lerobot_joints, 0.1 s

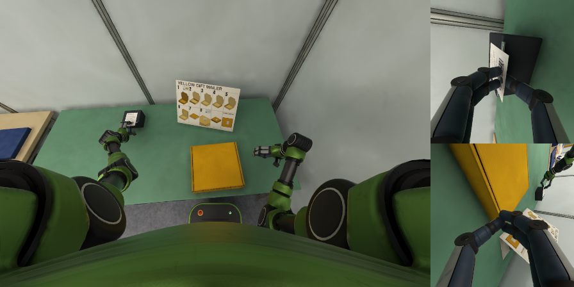R joints 25 -5 112 16 -110 -97, 426 -229 152, 18 80 -57, 13 56 82, 0, tips 0 -4 144, 12 4 146, -12 5 146. L joints 41 31 42 25 -49 -48, 680 597 75, 95 9 -31, -30 -3 -95, 0, tips 0 6 143, 12 -9 145, -12 -9 145. Torso joints 706. Base. Head 0 62. Camera 97 1 893, 47 0 -88, 0 -100 0
{"right_j1.pos": 25.2, "right_j2.pos": -4.7, "right_j3.pos": 112.3, "right_j4.pos": 15.7, "right_j5.pos": -109.9, "right_j6.pos": -97.3, "right_grip.pos": 0, "right_thumb_x.pos": 0.0, "right_thumb_y.pos": -4.2, "right_thumb_z.pos": 144.2, "right_index_x.pos": 11.5, "right_index_y.pos": 3.7, "right_index_z.pos": 146.0, "right_middle_x.pos": -11.5, "right_middle_y.pos": 4.8, "right_middle_z.pos": 145.9, "left_j1.pos": 41.3, "left_j2.pos": 31.1, "left_j3.pos": 42.1, "left_j4.pos": 24.6, "left_j5.pos": -48.8, "left_j6.pos": -48.0, "left_grip.pos": 0, "left_thumb_x.pos": 0.0, "left_thumb_y.pos": 5.9, "left_thumb_z.pos": 142.6, "left_index_x.pos": 11.5, "left_index_y.pos": -8.6, "left_index_z.pos": 145.2, "left_middle_x.pos": -11.5, "left_middle_y.pos": -8.6, "left_middle_z.pos": 145.5, "t1.pos": 706.1, "forward.pos": 0.0, "left.pos": 0.0, "turn_left.pos": 0.0, "pan.pos": 0.0, "tilt.pos": 62.0}

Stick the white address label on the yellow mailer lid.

{"right_j1.pos": 25.2, "right_j2.pos": -4.7, "right_j3.pos": 112.3, "right_j4.pos": 15.7, "right_j5.pos": -109.9, "right_j6.pos": -97.3, "right_grip.pos": 0, "right_thumb_x.pos": 0.0, "right_thumb_y.pos": -3.8, "right_thumb_z.pos": 143.6, "right_index_x.pos": 11.5, "right_index_y.pos": 2.4, "right_index_z.pos": 145.7, "right_middle_x.pos": -11.5, "right_middle_y.pos": 4.8, "right_middle_z.pos": 146.1, "left_j1.pos": 41.5, "left_j2.pos": 30.4, "left_j3.pos": 43.3, "left_j4.pos": 24.3, "left_j5.pos": -49.6, "left_j6.pos": -47.8, "left_grip.pos": 0, "left_thumb_x.pos": 0.0, "left_thumb_y.pos": -1.7, "left_thumb_z.pos": 139.3, "left_index_x.pos": 11.5, "left_index_y.pos": -0.7, "left_index_z.pos": 142.0, "left_middle_x.pos": -11.5, "left_middle_y.pos": -0.5, "left_middle_z.pos": 142.1, "t1.pos": 706.0, "forward.pos": 0.2, "left.pos": 0.0, "turn_left.pos": 0.0, "pan.pos": 0.0, "tilt.pos": 61.9}
